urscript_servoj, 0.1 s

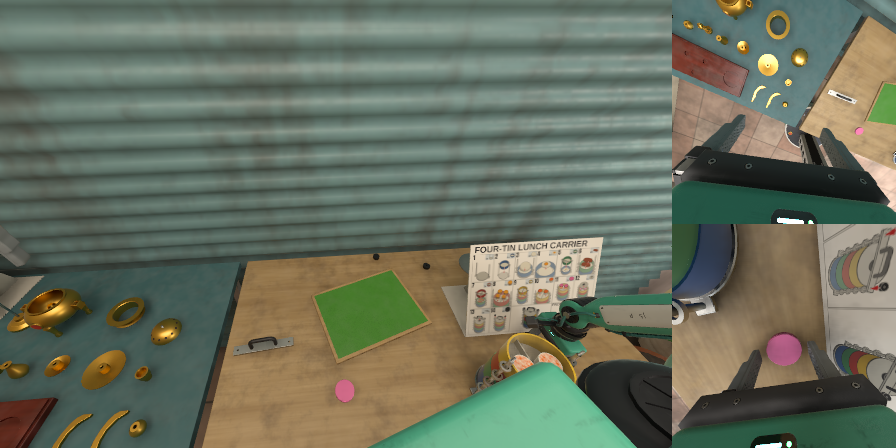R joints 69 95 -128 88 -83 31 -86, 233 -713 22, 0 0 -100, 96 -29 0, 68. L joints -27 131 26 100 125 -77 25, 548 402 502, 0 0 -100, 0 -100 0, 110. Torso joints 789. Base. Head -20 40. Camera 134 -30 790, 72 -26 -65, -34 -94 0
servoj([1.2044, 1.6657, -2.2335, 1.5319, -1.4431, 0.5444, -1.4943]) # right
rq_move(97) # right
servoj([-0.4737, 2.2950, 0.4501, 1.7503, 2.1812, -1.3439, 0.4432]) # left
rq_move(0) # left
set_torso([0.789])
set_base([0.000, 0.000, 0.0000])
set_head([-0.3485, 0.6995])

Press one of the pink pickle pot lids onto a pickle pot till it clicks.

servoj([1.1967, 1.6503, -2.2440, 1.5188, -1.4265, 0.5266, -1.5013]) # right
set_base([0.000, 0.000, 0.0002])
set_head([-0.3469, 0.7001])
